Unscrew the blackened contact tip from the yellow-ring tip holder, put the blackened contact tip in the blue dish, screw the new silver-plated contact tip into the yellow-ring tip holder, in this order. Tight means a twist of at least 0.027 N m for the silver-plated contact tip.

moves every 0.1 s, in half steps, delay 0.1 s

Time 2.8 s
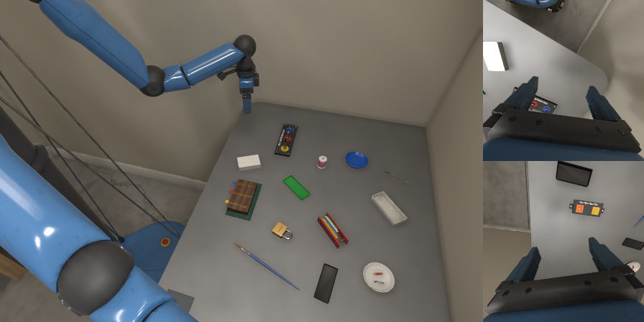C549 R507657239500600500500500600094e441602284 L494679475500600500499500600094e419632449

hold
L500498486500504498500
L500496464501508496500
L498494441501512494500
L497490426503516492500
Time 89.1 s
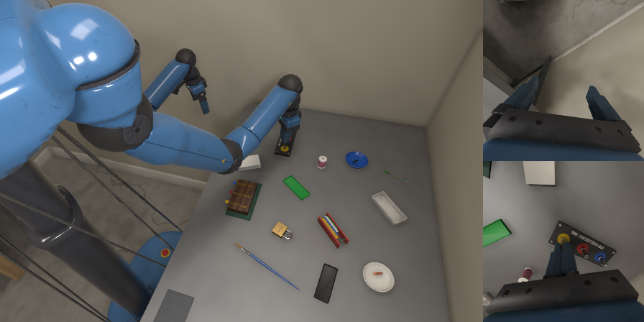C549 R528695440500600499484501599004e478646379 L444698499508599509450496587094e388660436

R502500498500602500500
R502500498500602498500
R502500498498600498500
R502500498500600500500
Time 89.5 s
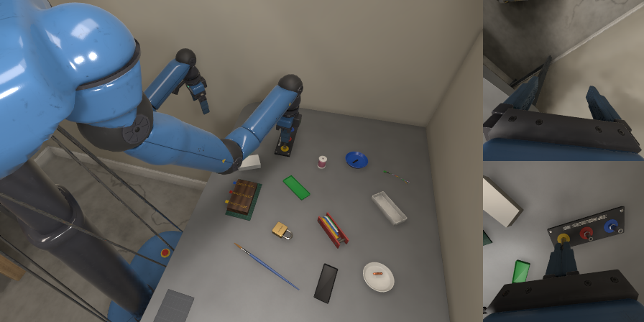C549 R528695440500600499558501582004e478646379 L444698499508599509450496587094e388660436

R502500498500602500500
R500500498498602500500
R500500498498602500500
R500500498500602500500
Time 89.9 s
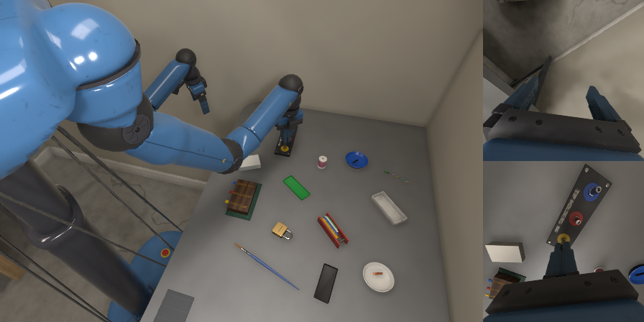C549 R528695440499600500599501517004e478646379 L444698499508599509450496587094e388660436

R500500498500602500500
R500500498500594500510
R500500498498558500509
R500500498498520500500
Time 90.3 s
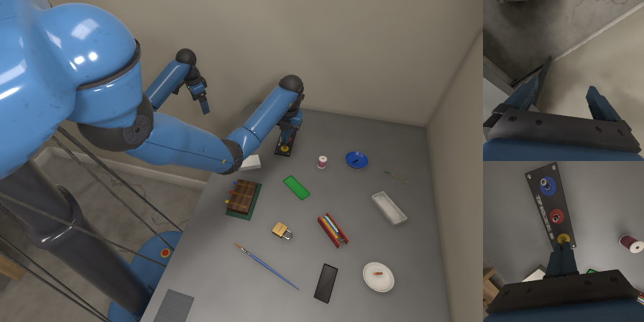C549 R528695440499600500589501455010e478647378 L444698499508599509450496587094e388660436

hold
hold
hold
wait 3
R500500500500454500500
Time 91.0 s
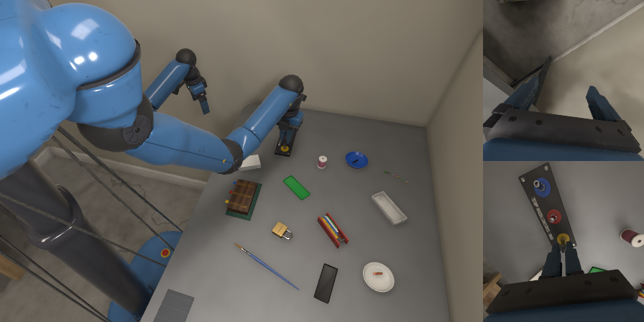C549 R528695440499600500589501454013e478646379 L444698499508599509450496587094e388660436

R500500500500406500500
R500498500500392500500
R500498500500392500500
R500500500500392500500
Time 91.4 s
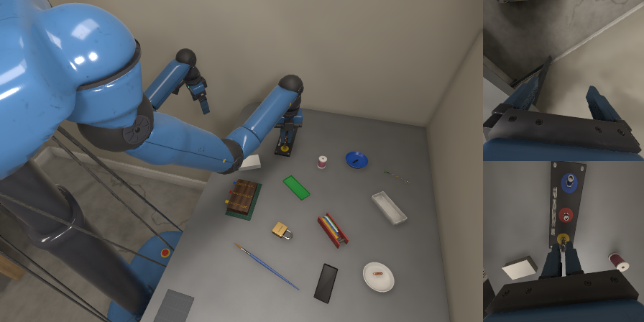C549 R529695440500600499598500518013e478646379 L444698499508599509450496587094e388660436

R500500500500392500500
R498500498500390500500
R498498498500390500500
R500500500500392502500
